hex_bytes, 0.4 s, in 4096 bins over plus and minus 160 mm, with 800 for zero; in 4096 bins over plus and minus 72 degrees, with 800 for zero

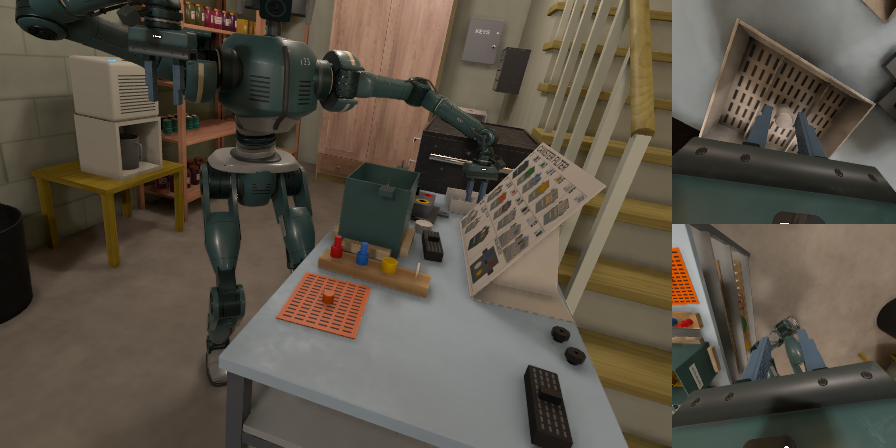R -322 117 808, 0 100 0, -100 0 5, 38. L 534 392 1289, 1 99 -12, -100 0 -10, 33. Base. Camera 433, 5 39 92, 99 -13 0

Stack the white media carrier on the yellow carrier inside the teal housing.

800800800800800800A7F7F87FC833800800800B31800800800
